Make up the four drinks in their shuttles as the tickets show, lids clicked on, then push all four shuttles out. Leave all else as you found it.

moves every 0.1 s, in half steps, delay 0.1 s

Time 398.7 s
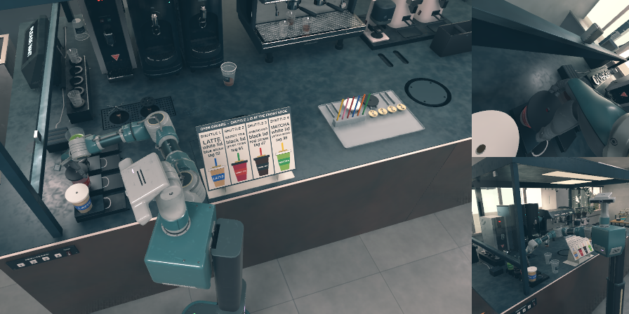C550 R321821500502600500419501558085t512493624i524593625m505593626r490543556l478542551e421756501

R506476496
R506484496
hold
hold
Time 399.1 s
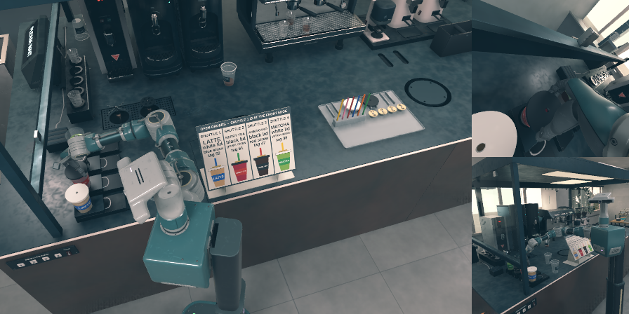C550 R321819500501600501419500558085t513493624i524593625m505593626r490543556l478542551e422755502

hold
hold
hold
R503508497
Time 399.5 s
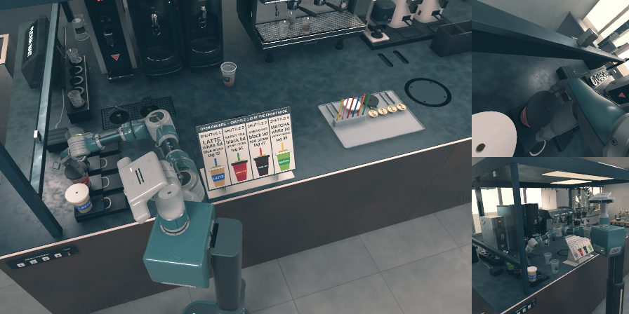C550 R321819500501600501419500558085t513493624i524593625m505593626r490543556l478542551e422755502

R503518497
R501516496
R501502498
hold
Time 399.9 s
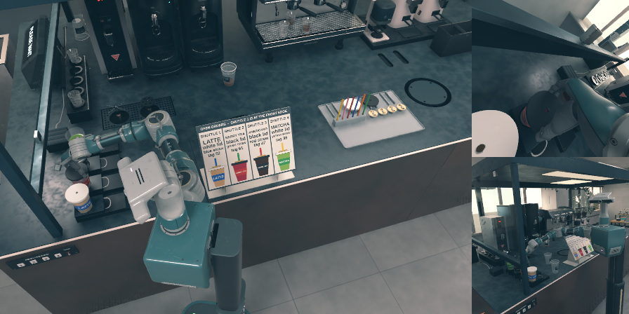C550 R321821500501600501418500558085t513493624i524593625m505593626r490543556l478542551e422756502

hold
Rt503544501i498478500m500482498
Rt501515503i499493501m500494500
Rt500499500i500501500m500501500
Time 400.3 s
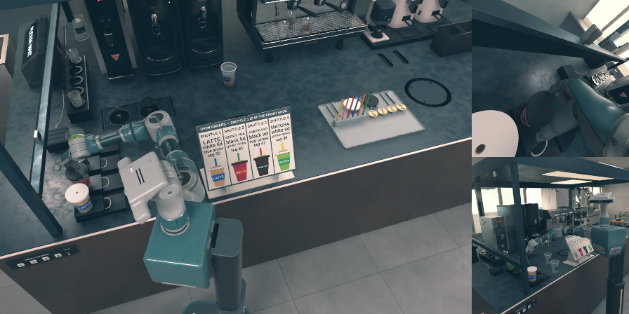C550 R321821500501600501418500558085t513493624i524593625m505593626r490543556l478542551e422756501

Rt500499500i500501500m500501500
Rt500499500i500502500m500501500
Rt500499500i500502500m500502500
R503498497t501498499i500506500m500507500r500499502l500499501
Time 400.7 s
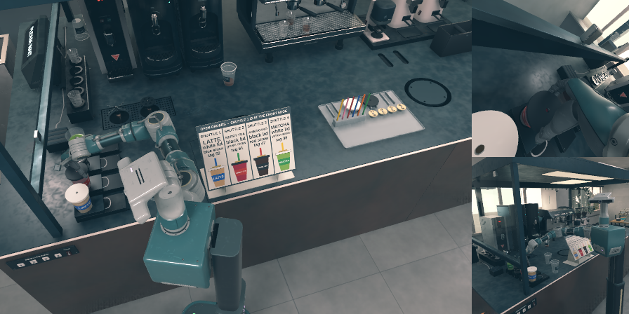C550 R321821500501600501419500558091t512490623i524595625m505595626r490543556l478542551e422756501

Rt502498500i500508500m500513500l501497503
Rm501512499r500499505l500499504
R503492497i500504499m501505499r500499504l500499503
R503470497t501500500r500499507l500499506e499482502
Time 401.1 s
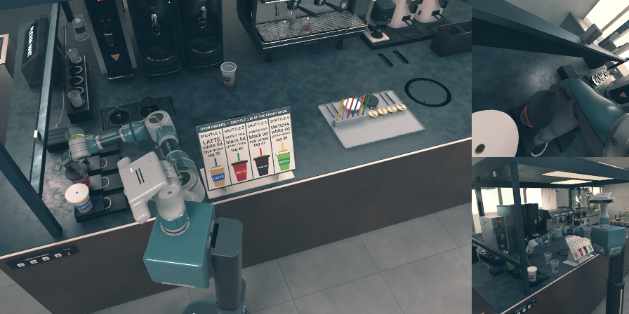C550 R321821500501600501419500558096t514488623i524604625m506607626r490542558l478540553e422756502

R508444501500502500500m500498500l501499504e509476505
R527426514500508500500r500499504l501500504
R550424528500516500500r500500502
R570442541500524500500
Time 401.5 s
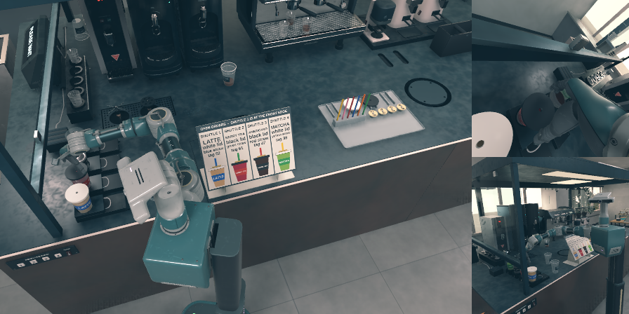C550 R325809502501600501421500561096t515488623i524605624m506607625r490540565l479539559e428751504

R582462550498528499500
R589476554498530499500
R589478554500530500500
R589480554500532500500
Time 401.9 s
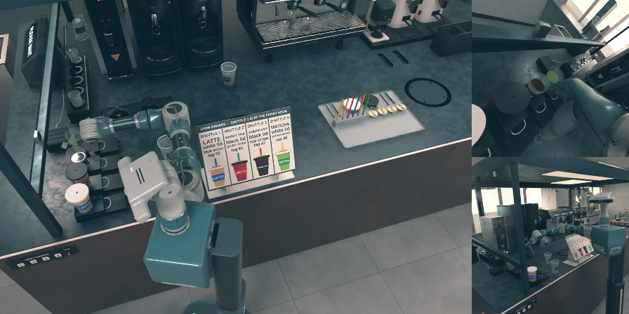C550 R340802512500600500434500575096t515488623i524605624m506607625r490540566l479539559e440749507

R590480552500532500500
R589480554501532498500
R589478554501530498500
R589480554498530499500
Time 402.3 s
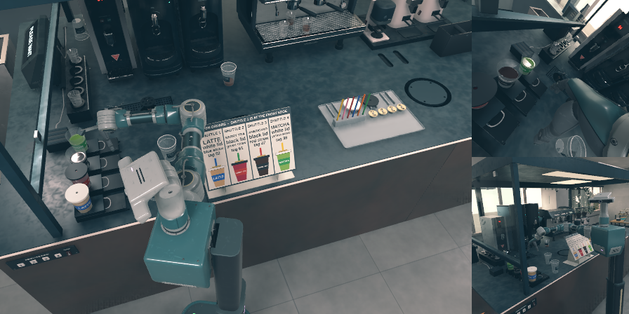C550 R359797525500600500454500589096t515488623i524605624m506607625r490540566l479539559e455748508

R588480552498530499500
R572482542500526500500
R551486530500518500500
R527492514501510498500
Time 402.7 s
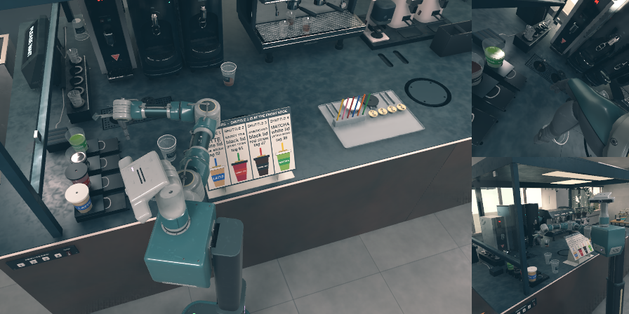C550 R377793537499600500474500596096t515488623i524605624m506607625r490540566l479539559e468746508

R509498503
hold
hold
hold
